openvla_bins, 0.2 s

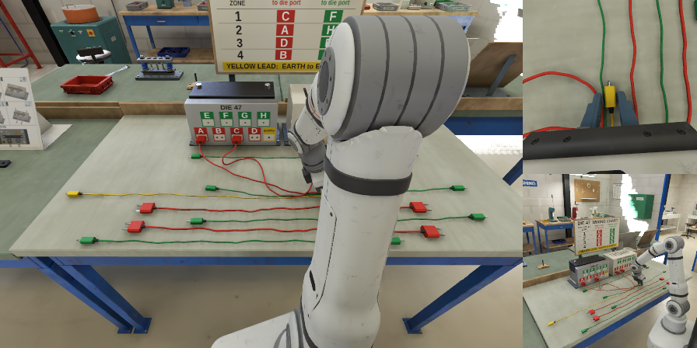R 202 55 718, 43 66 62, 1 68 -74, 23. Base. Camera 550, 0 -74 -68

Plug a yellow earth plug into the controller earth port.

128 129 129 128 128 128 53 128 128 128
